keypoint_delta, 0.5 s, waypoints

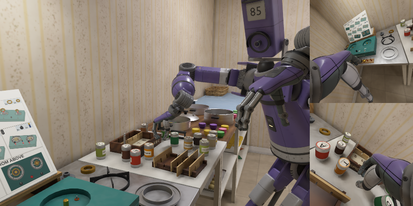R 28 365 1110, -2 100 1, -89 -3 46, 20, tips 15 29 124, 24 64 125, 6 64 125, -10 40 66. L 257 147 553, 0 100 0, 99 0 14, 96, tips 15 12 123, 21 -106 124, 4 -106 125, -13 -107 122. Base. Camera 1292, 0 17 98, 100 1 0

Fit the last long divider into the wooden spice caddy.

R617513380500499498510500497t500500500m500501500r500500500 L500500500500500499500499499 B500500500
